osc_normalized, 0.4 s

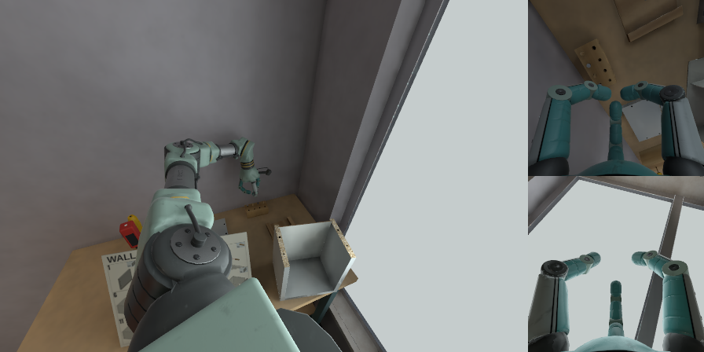R 399 -300 894, 50 -43 -75, 61 79 -5, 50, tips 0 -33 147, 29 17 147, -28 16 147. L 376 646 976, 5 -13 -99, -14 -98 12, 15, tips 0 15 133, 13 -8 133, -13 -8 133. Base. Head 57 36. Camera 72 76 1549, 44 68 -59, 84 -55 0

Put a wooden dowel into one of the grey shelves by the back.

[0.000, 0.000, 0.000, 0.000, 0.000, 0.000, 0.30, 0.000, 0.000, 0.000, 0.000, 0.000, 0.000, 0.000, 0.000, 0.000, 0.215, 0.036, 0.076, 0.074, 0.033, -0.182, 0.79, 0.000, 0.000, 0.000, 0.000, 0.000, 0.000, 0.000, 0.000, 0.000, 0.000, 0.000, 0.000, 0.000, 0.000]
